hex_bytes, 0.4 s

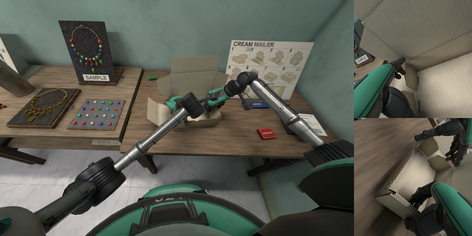R 197 479 401, 16 96 24, -98 18 -6, 22, tips 15 31 123, 23 67 125, 6 67 125, -10 43 56, -22 42 51. L 15 454 349, -1 100 7, 42 7 -90, 96, tips 20 21 119, 26 -141 100, 5 -118 118, -12 -114 117, -28 -112 97. Base. Head -7 49. Camera 524, 1 82 58, 100 -1 0

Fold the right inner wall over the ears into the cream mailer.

87B80F7DB83682388BEE3800800800800800800800800800800800800800800800800800800800800800000800800800800800800800800800800800800800800800800800800800800
